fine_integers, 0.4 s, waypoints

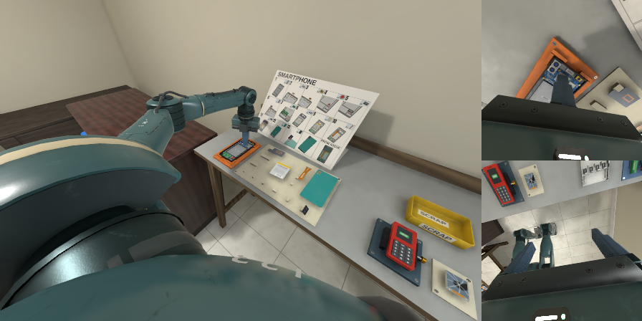R 329 -341 259, 0 0 -100, 0 -100 0, 110. L 550 441 23, 1 0 -100, 42 -91 1, 0. Base. Camera 88 54 461, 55 49 -68, 67 -74 0
32860,-34127,25873,-31406,9,-41,11000,55038,44090,2305,30639,6760,152,0,0,0,0

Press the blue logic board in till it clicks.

33046,-34015,25865,-31421,8,-3,11000,54977,43725,3106,30556,7080,54,0,1,-12,-4
